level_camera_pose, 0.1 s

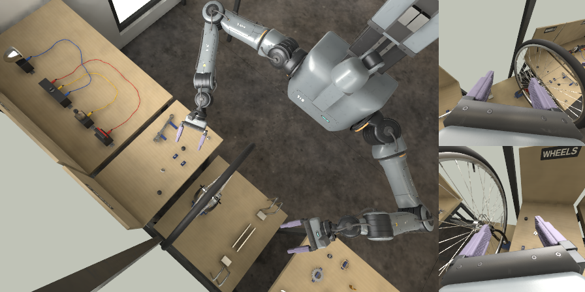R -8 1153 342, -30 48 -82, -94 0 35, 94. L 355 961 -53, -80 57 -19, -23 0 97, 75. Base. Camera 1458, 11 95 28, 99 -11 0
R498788336470548418406500535094 L589740237420557481477500597075 B500500500

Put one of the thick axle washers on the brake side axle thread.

B502489500
